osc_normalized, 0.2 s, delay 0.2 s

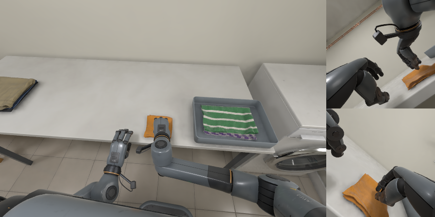R 487 86 847, 43 5 -90, 89 13 43, 0, tips 17 37 124, 24 55 125, 6 52 125, -13 52 121. L 393 210 867, 83 0 -55, -55 -2 -83, 46, tips 17 -16 123, 26 -78 125, 6 -78 125, -15 -78 121. Base. Head 9 52. Camera 125 11 1466, 61 9 -78, 15 -99 0

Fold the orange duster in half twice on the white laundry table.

[0.013, 0.005, -0.053, -0.003, 0.030, 0.000, 1.00, 0.005, 0.030, -0.015, -0.002, -0.016, -0.010, 0.000, -0.013, -0.006, 0.000, 0.000, 0.000, 0.000, 0.000, 0.000, 0.000, 0.000, 0.000, 0.05, 0.000, 0.000, 0.000, 0.000, 0.000, 0.000, 0.000, 0.000, 0.000, 0.000, 0.000, 0.000, 0.000, 0.000, 0.000, 0.000, 0.000]
